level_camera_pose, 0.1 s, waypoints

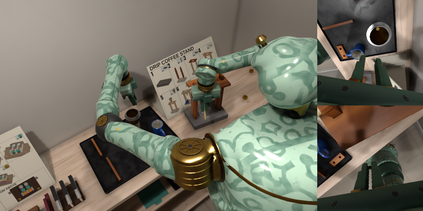R 128 781 716, 0 100 -1, 99 0 12, 8. L -182 773 782, 18 98 1, -12 1 99, 22. Base. Camera 1824, -7 72 69, 100 9 0
R532695429500600499599500512008 L454693445518598501488501599022 B500500500

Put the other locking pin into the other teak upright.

R543689436495597475598500479000
